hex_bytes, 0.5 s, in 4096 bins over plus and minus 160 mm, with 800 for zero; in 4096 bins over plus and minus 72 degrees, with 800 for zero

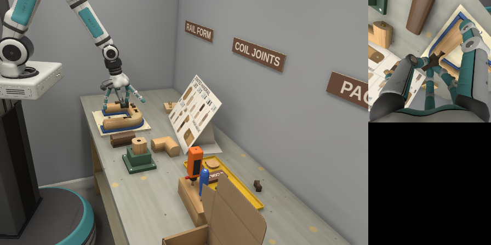R -257 559 1289, 22 98 3, -9 -1 100, 10, tips 0 -13 146, 90 -30 145, 7 11 146, -6 11 145, -99 -32 141. Base. Camera 1520, 3 45 89, 100 -7 0

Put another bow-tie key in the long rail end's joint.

81BAD1A0E7C58B3617FF48008008007E881081280F7FE8017F37F2801800800800800800800
